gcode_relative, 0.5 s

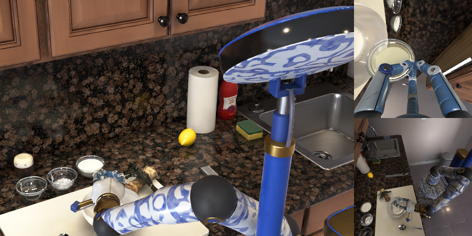R 478 260 184, 90 -43 -11, 1 -22 97, 0, tips 0 -11 145, 4 2 146, -6 2 146. Camera -767 849 1100, 74 -48 -47, -53 -85 3

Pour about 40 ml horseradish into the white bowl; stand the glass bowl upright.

G91 G1 X-3.2 Y11.7 Z-5.1 A-9.6 B-2.4 C0.1 S27.7
